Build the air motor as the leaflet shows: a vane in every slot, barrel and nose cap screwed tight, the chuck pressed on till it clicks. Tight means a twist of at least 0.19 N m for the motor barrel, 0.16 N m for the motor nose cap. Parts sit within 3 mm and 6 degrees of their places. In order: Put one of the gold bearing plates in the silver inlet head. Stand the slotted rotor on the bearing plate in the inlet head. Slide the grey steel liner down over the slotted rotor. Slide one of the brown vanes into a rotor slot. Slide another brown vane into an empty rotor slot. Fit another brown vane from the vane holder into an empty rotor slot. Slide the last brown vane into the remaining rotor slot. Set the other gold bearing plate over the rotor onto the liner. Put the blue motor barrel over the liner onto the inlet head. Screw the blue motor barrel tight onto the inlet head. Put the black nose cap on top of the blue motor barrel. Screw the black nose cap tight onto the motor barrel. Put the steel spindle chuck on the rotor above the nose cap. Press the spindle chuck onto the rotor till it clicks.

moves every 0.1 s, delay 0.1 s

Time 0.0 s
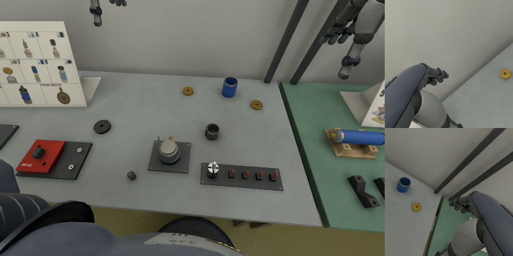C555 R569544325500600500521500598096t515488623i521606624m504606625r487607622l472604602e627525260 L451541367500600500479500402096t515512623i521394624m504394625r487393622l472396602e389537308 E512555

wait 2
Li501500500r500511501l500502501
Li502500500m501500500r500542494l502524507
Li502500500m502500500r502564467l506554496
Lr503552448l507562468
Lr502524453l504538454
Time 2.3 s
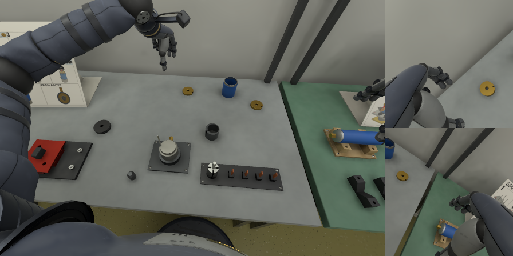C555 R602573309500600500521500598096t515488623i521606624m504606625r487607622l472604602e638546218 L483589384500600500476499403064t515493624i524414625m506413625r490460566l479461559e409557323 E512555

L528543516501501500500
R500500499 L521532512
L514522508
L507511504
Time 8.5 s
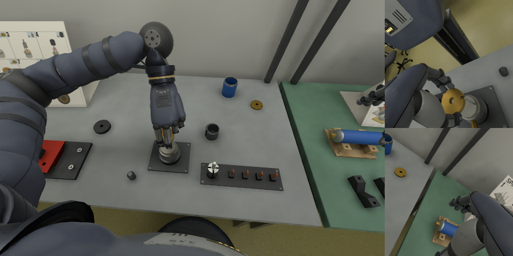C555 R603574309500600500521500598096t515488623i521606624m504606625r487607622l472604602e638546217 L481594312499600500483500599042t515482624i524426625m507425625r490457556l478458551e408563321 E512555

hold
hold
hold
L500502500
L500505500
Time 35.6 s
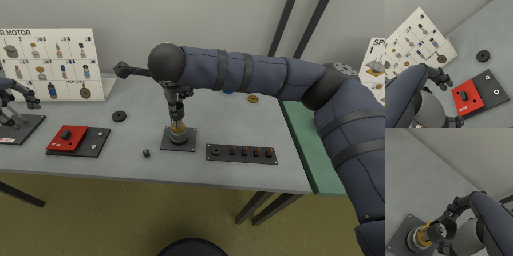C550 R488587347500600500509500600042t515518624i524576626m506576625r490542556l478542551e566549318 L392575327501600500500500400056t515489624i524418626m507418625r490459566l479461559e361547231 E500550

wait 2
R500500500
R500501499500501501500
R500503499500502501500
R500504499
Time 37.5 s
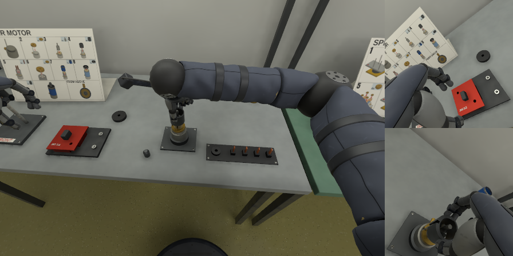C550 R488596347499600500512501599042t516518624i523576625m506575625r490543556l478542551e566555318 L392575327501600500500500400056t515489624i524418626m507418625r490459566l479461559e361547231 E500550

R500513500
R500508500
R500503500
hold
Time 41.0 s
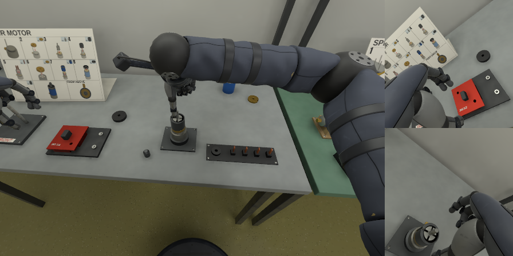C550 R490582347498600500505500600050t515502624i515590625m506544574r490540566l479539560e571544317 L392576327501600500500500400056t515489624i524418626m507418625r490459566l479461559e361547231 E500550

R518499494500485501500t500513500i500487500
R522499493501481501500t500511500i500489500
R525499492501479501500t500510500i500488500
R527499492501478502500t500509500i500488500
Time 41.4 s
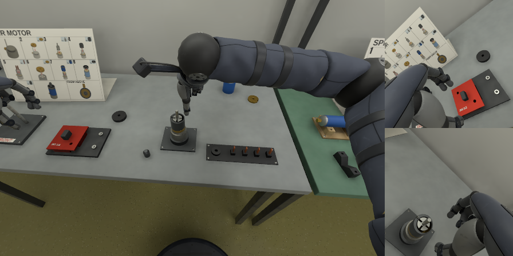C550 R498582344497600501481498598029t515516624i515576626m506544574r490540566l479539560e587547312 L392576327501600500500500400056t515489624i524418626m507418625r490459566l479461559e361547231 E500550

R527499492501478502500t500509500i500488500e543507479
R527500491501477501500t500510500i500494500e543506476
R526500491501477501500t500500499i500497499e538505475
R526500491501477501500t500506499i501491498m500500499r500500499l500500499
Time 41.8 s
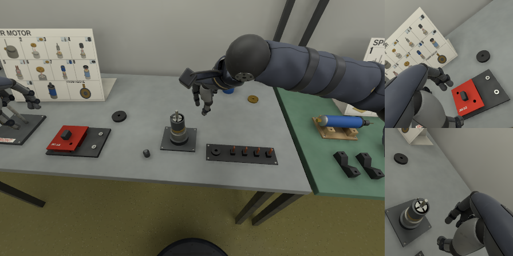C550 R509582340495600502449496586012t515527625i515564626m506544574r490540566l479539560e605549303 L392575327501600500500500400056t515489624i524418626m507418625r490459566l479461559e361547231 E500550

R527500492501477502500t500504500i500498500m500499500r500500501l500500499
R527500492502478502500t500503501l500501500
R526502492502478501500m500500501r500500501l500500501
R525506492502478501500t500501500
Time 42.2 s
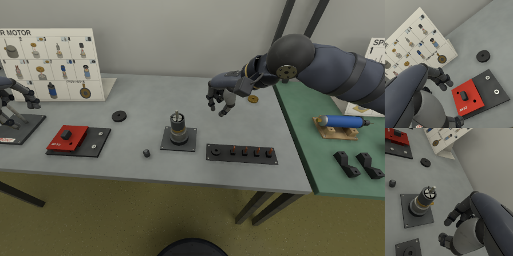C550 R520582337492600502424493565007t515530625i516561625m506543574r490540566l479539559e617553291 L392575327501600500500500400056t515489624i524418626m507418625r490459566l479461559e361547231 E500550

R524512492502479501500
R521517493502481500500
R519521494501484500500t500501500
R515523496501488500500
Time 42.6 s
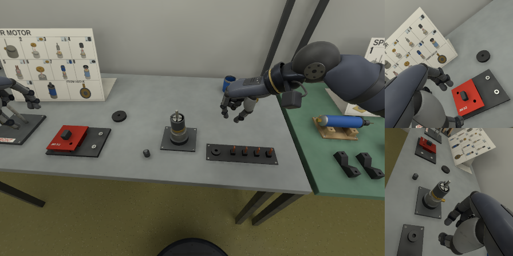C550 R530587333491600502409491539007t515531624i516561625m506544575r490540566l479539560e624557283 L392575327501600500500500400056t515489624i524418626m507418625r490459566l479461559e361547231 E500550

R511524497501491500500
R508525497501492500500
R507525498500494500500
R505525498500496500500
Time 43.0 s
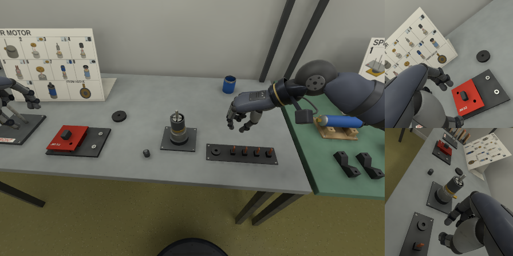C550 R535598332490599502404490526006t515532625i516561625m506544575r490540566l479539560e626562279 L392575327501600500500500400056t515489624i524418626m507418625r490459566l479461559e361547231 E500550

R504524499500497500500
R503523499500498500500e501505497
R502523499500498500500e501505497
R501522499e500506498
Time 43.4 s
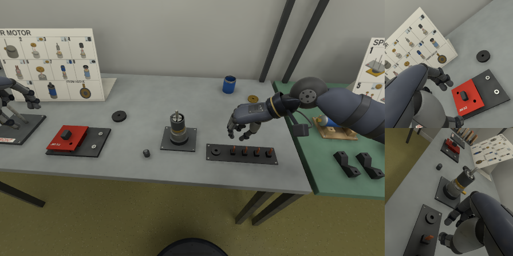C550 R536608331490599502403490522006t515532625i516561625m506544575r490540566l479539560e626565277 L392575327501600500500500400056t515489624i524418626m507418625r490459566l479461559e361547231 E500550

R501521499501499500500
R500518500
R500515500
R500511500
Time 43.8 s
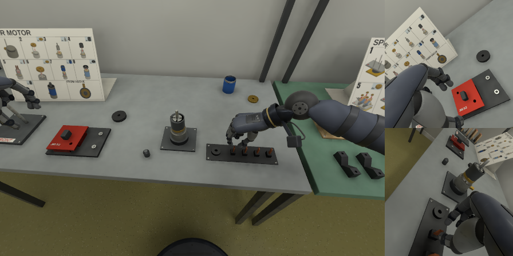C550 R536617331490599503403489521006t515532625i516561625m506544575r490540566l479539560e626568277 L392575327501600500500500400056t515489624i524418626m507418625r490459566l479461559e361547231 E500550

R500506500
R500503500
hold
hold
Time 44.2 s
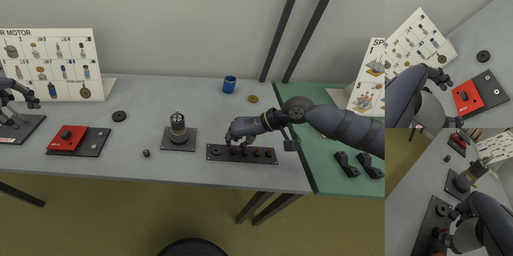C550 R536619331490599503403489521006t515532625i516561625m506544575r490540566l479539560e626568277 L392575327501600500500500400056t515489624i524418626m507418625r490459566l479461559e361547231 E500550

hold
Rt500505500i501495500
hold
Rt500505500i501495500
Rt500505500i500495500
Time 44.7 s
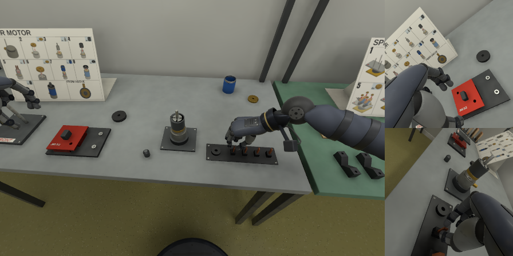C550 R536619331490599503403489521000t515536625i517557626m506544575r490540566l479539560e626568277 L392575327501600500500500400056t515489624i524418626m507418625r490459566l479461559e361547231 E500550

Rt500505500i500495500
Rt499505500i500495500
Rt500502499
Rt500506497i501493497m500500498r500500499l500500499
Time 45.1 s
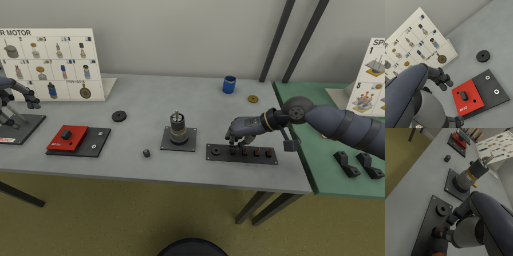C550 R536619331490599503403489521000t515539625i516553626m506544575r490540566l479539560e626568277 L392575327501600500500500400056t515489624i524418626m507418625r490459566l479461559e361547231 E500550

R500496500t502511496i502490496m500500497r500500497l501500497
R500488500t502514495i502490496m500500497
R499474500t502515495i502492497m500500497r500500497
R498458500499502500500t502514495i501493497m500500497r500500497l501500497
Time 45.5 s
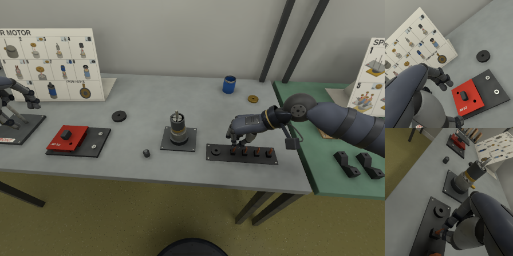C550 R536614331490599503403489521000t515537625i517550625m506544571r490540563l479539557e626566277 L392575327501600500500500400056t515489624i524418626m507418625r490459566l479461559e361547231 E500550

R492446502499507500500i501494497m500500497
R483440505499513499500i501494497m500500497r500500497e494475516
R472447508499521499500i501494497m500500497r500500497l500500498
R463461511499529498500
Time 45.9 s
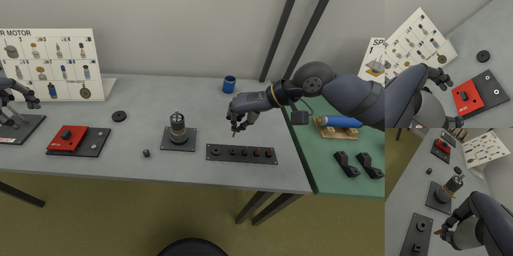C550 R529590333491600503409491539000t515537625i518550625m506544567r491540560l480539554e623557283 L392575327501600500500500400056t515489624i524418626m507418625r490459566l479461559e361547231 E500550

R457473512498534498500i500494497m500500497r499501497l500500498
R453481513499538499500e454493547
R450486515500540500500i501494497m500500497l500501499e441494550
R446489516501543500500e427488550
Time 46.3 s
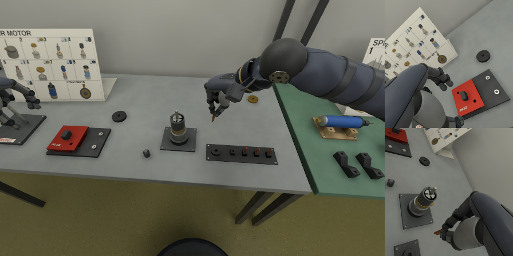C550 R510582339495600505442493581000t515537625i517550625m506544564r490541558l479539552e605553303 L392576327501600500500500400056t515489624i524418626m507418625r490459566l479461559e361547231 E500550

R445489516501544499500i501494497m500501498r500501499l500501499e415476544
R446492515502543499500e411475533
R451497513502541500500e415475520
R466511509502532500500t503514495i501494497r500501499l500501499e436477508
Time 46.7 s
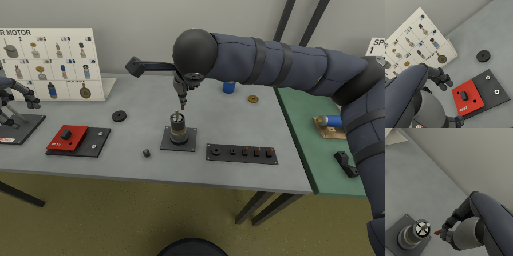C550 R488578346500600508500492600000t515537625i517550625m506545562r490541557l478540552e569542317 L392576327501600500500500400056t515489624i524418626m507418625r490459566l479461559e361547231 E500550

R482523507502523500500e460491503
R496525504501513500500e482505502
R503521501e497508501
R504513500
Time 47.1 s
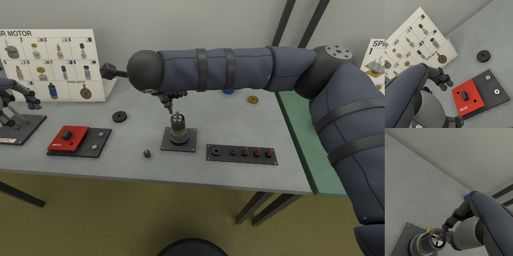C550 R484587348502600509522490597000t515537625i517550625m506545562r490542556l478541551e559542318 L392576327501600500500500400056t515489624i524418626m507418625r490459566l479461559e361547231 E500550

hold
hold
hold
R501501500500501500500
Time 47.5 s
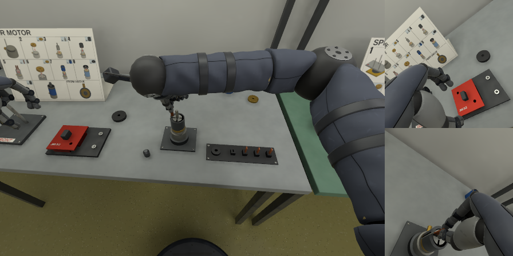C550 R484588348502600509522490597000t515537625i517550625m506545562r490542556l478541551e559542318 L392575327501600500500500400056t515489624i524418626m507418625r490459566l479461559e361547231 E500550

R502503501500502499500
R502503502499502499500
R502503501499503499500
R501504501
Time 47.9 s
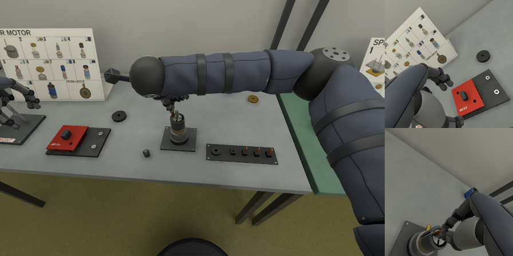C550 R485589348503600509525491596000t515537625i517550625m506545562r490542556l478541551e558542318 L392575327501600500500500400056t515489624i524418626m507418625r490459566l479461559e361547231 E500550

R501505501500502500500
R501504500
R501504500
hold
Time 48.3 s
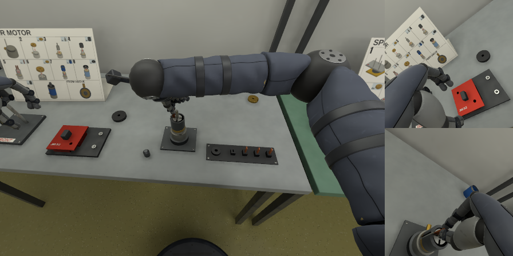C550 R485591349503600509527491596000t515537624i517550625m506545562r490542556l478541551e558543318 L392575327501600500500500400056t515489624i524418626m507418625r490459566l479461559e361547231 E500550

hold
hold
R501498500
R501494500
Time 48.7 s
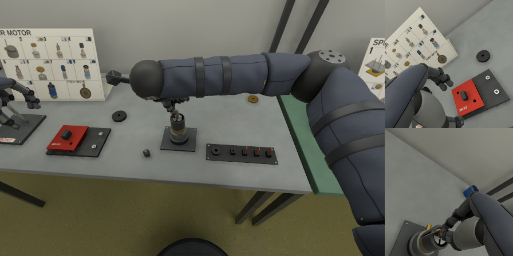C550 R485590348503600508527491596000t515537624i517550625m506545562r490542556l478541551e558543318 L392575327501600500500500400056t515489624i524418626m507418625r490459566l479461559e361547231 E500550

R500494500
hold
R500499500
Rt503515495i501495497r500501500
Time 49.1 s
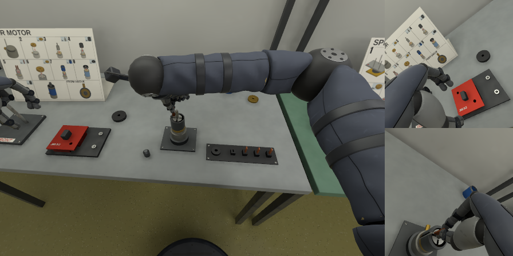C550 R485589349503600508527491596000t515537624i517550625m506545562r490542556l478541551e558543318 L392575327501600500500500400056t515489624i524418626m507418625r490459566l479461559e361547231 E500550

hold
hold
R500500500499500500500
R500501500
R500502500498500501500
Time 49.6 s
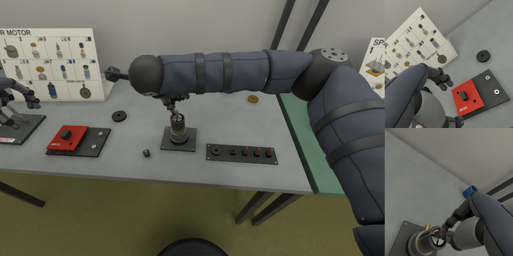C550 R485589349503600508527492596000t515537624i517550625m506545562r490543556l478541551e558543318 L392575327501600500500500400056t515489624i524418626m507418625r490459566l479461559e361547231 E500550

R501503500
R501503500498500501500
R500503500
R500503500
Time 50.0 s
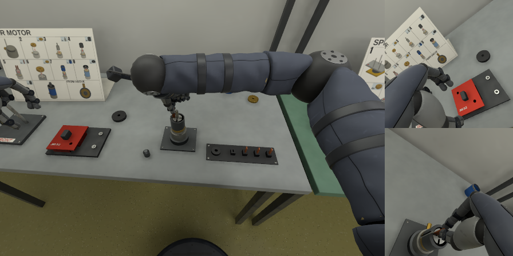C550 R485590349502600505527495596000t516537624i517550625m506545562r490543556l478541551e558544318 L392575327501600500500500400056t515489624i524418626m507418625r490459566l479461559e361547231 E500550

R500504499
hold
hold
hold
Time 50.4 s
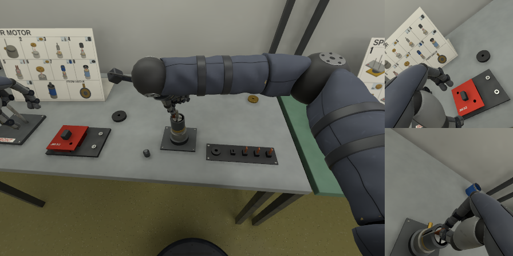C550 R485591348502600505527495596000t516537624i517550625m506545562r490543556l478541551e558544318 L392575327501600500500500400056t515489624i524418626m507418625r490459566l479461559e361547231 E500550

R500502500
R500505500
R500510500
R500512500
R500511500
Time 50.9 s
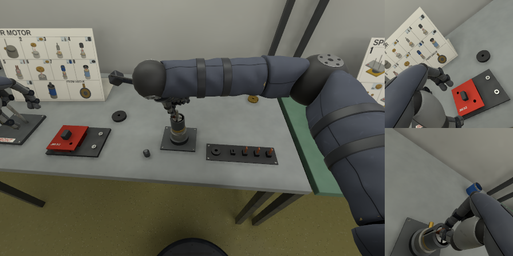C550 R485594349502600505527495596000t516537624i517550625m506545562r490543556l478541551e558547318 L392575327501600500500500400056t515489624i524418626m507418625r490459566l479461559e361547231 E500550

R500507500
hold
R501501500
hold
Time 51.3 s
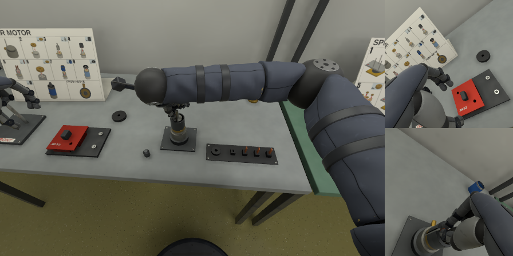C550 R485597349502600505527495596000t515537624i517550625m506545562r490543556l478541551e558548319 L392575327501600500500500400056t515489624i524418626m507418625r490459566l479461559e361547231 E500550

hold
R500500500t503511497i501496499
Rt501504499i500499500
R500499500t500499500i500501500
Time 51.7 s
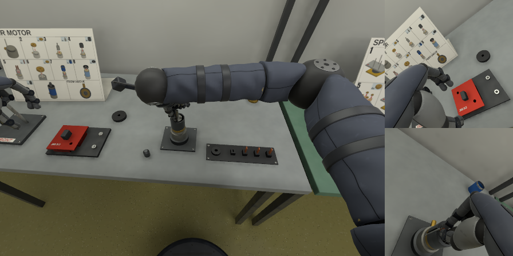C550 R485597348502600505527495596000t516538625i517551626m506545562r490543556l478541551e559548319 L392575327501600500500500400056t515489624i524418626m507418625r490459566l479461559e361547231 E500550

R500498500t500497500i500501500
R500491500t500496500i499502501e500493500
R502483500500499500500t500496499i499505501e504487499 Le500499500
R511471497500492501500t500492499i497516500m500499505r500499502l500500503e520481497
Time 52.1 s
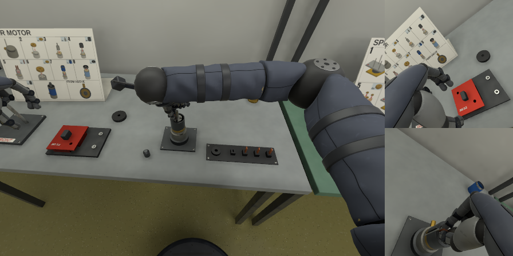C550 R485595348502600505527495596000t515534625i517552626m506545562r490543556l478541551e559546318 L392576327501600500500500400056t515489624i524418626m507418625r490459566l479461559e361547231 E500550

R524465493500483501500t500495500i499511500m500500505r500498506l500499503e542482494
R541471489499471501500t500499500i499507499m500499508r500499504l501498506
R554485485499461501500t500503501i500501500r500499503l500499503
R560495483500456501500t500503500i500499500m500501504r500498503
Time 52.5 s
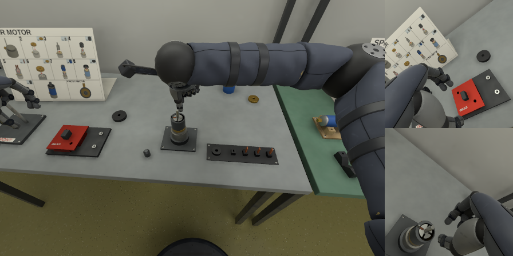C550 R498582345500600505495495600010t515529624i515563626m506544569r490541561l478540555e586541312 L392575327501600500500500400056t515489624i524418626m507418625r490459566l479461559e362547231 E500550

R560499483500456501500t500502500m500500502r500498504l500500502
R554501484500459502500m500500502e575509444
R549501485500462502500
R546504487501464502500m500500502r500501501l500500502
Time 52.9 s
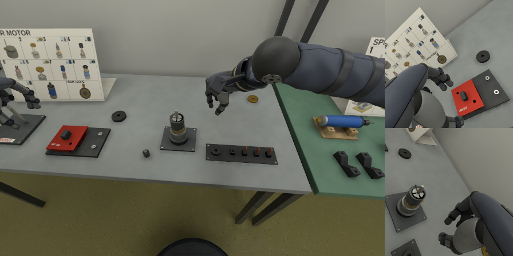C550 R521582338495600504437494578007t515531624i515562626m506544573r490539565l478540558e618546290 L392575327501600500500500400056t515489624i524418626m507418625r490459566l479461559e361547231 E500550

R545510488501466502500r500501501
R543518489501468502500l501500501
R535531491501474502500
R526543493500480501500
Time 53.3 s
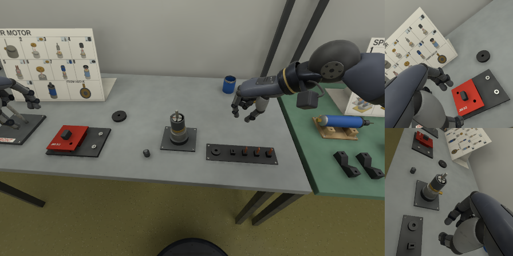C550 R540587332491600503409491539007t515531624i515562626m506544574r490540566l479540559e629553274 L392575327501600500500500400056t515489624i524418626m507418625r490459566l479461559e361547231 E500550

R517548496500487501500
R510547498501492500500e502511494
R506545498500495500500
R504541499500497500500
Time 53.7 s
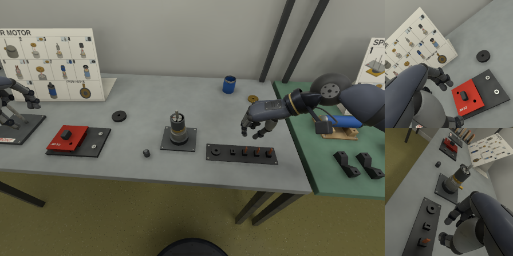C550 R546607330490599502403490522007t515531624i515562626m506544574r490540566l479540559e630559271 L392575327501600500500500400056t515489624i524418626m507418625r490459566l479461559e361547231 E500550

R502532499
R501521499
R500510500
hold
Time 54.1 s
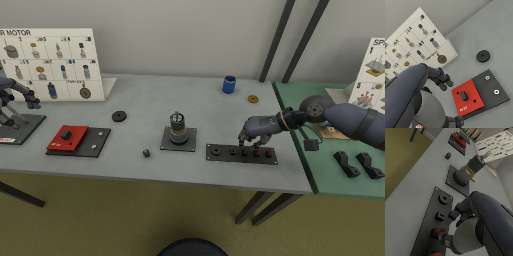C550 R547619330490599502403489521007t515531624i515562626m506544574r490540566l479540559e630562271 L392575327501600500500500400056t515489624i524418626m507418625r490459566l479461559e361547231 E500550

hold
Rt500501500i500498500
Rt500505500i501494500
hold
Rt500505500i501494500
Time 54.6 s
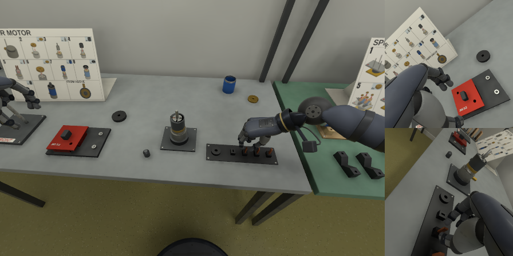C550 R547619330490599502403489521003t515534624i516559626m506544574r490540566l479540559e630562271 L392575327501600500500500400056t515489624i524418626m507418625r490459566l479461559e361547231 E500550

Rt500505500i501494500
Ri500494500
Rt499505500
Rt500503499i500495499
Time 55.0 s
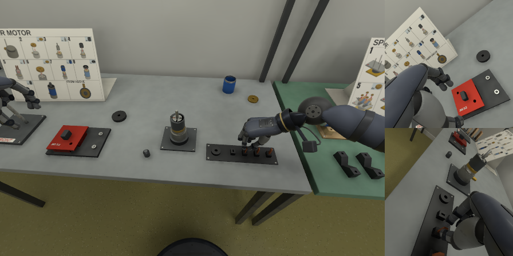C550 R547619330490599502403489521000t515538625i516554626m506544574r490540566l479540559e630562271 L392575327501600500500500400056t515489624i524418626m507418625r490459566l479461559e361547231 E500550

Rt501507497i502492497m500500498r500500499l500500499
R500495500t501511495i502487495m500500497r500500497l500500497
R500487500t501513495m500500497
R499472500500501500500i501492497m500500497r500500497
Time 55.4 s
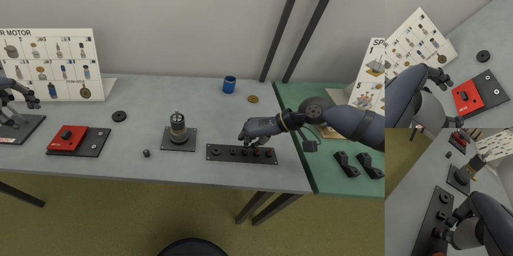C550 R547618330490599502403489521000t515537625i517549625m506544572r490540564l479540557e630561271 L392575327501600500500500400056t515489624i524418626m507418625r490459566l479461559e361547231 E500550

R497457501500503500500m500500497r500500497l501501498
R490445503499508499500m500500497l501501498
R481440505499516499500m500500497r500500497l500501498e496477512
R472449508499524498500e491476519
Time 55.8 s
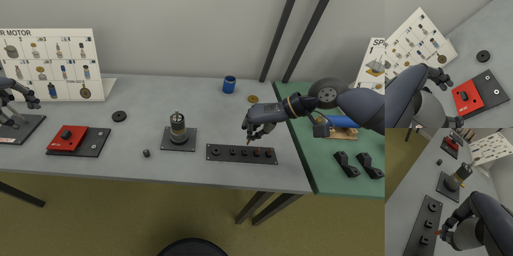C550 R544598331491600502405490530000t515536625i517549625m506544568r491540561l479541555e630554273 L392575327501600500500500400056t515489624i524418626m507418625r490459566l479461559e361547231 E500550

R465465510498530498500t502514495m500500497r500501497l500500498
R462476511498533499500
R461483512499535499500i501493497m500500497l500501498e471489541
R460487512500536499500r499501498e461494547
